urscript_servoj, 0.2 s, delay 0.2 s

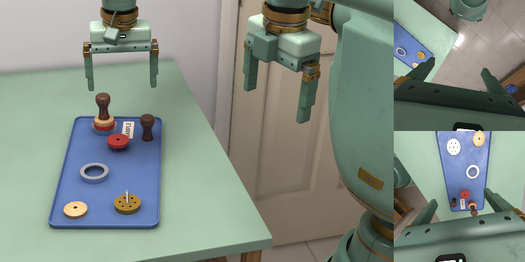R joints 111 63 -95 96 -123 119 -70, 486 -375 216, 0 0 -100, 89 -45 0, 110. L joints 128 7 -95 88 -95 110 -135, 412 -29 318, 0 0 -100, 0 100 0, 110. Torso joints 323. Base. Camera 1018 554 775, -52 -67 -53, -80 60 3
servoj([1.9406, 1.1020, -1.6620, 1.6750, -2.1476, 2.0714, -1.2287]) # right
rq_move(0) # right
servoj([2.2404, 0.1224, -1.6554, 1.5427, -1.6550, 1.9152, -2.3586]) # left
rq_move(0) # left
set_torso([0.323])
set_base([0.000, 0.000, 0.0000])

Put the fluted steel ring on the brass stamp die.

servoj([2.0876, 1.1107, -1.6779, 1.6915, -2.1582, 2.1920, -1.2842]) # right
servoj([2.3013, 0.1291, -1.6502, 1.5763, -1.6262, 1.9086, -2.3292]) # left
set_torso([0.285])
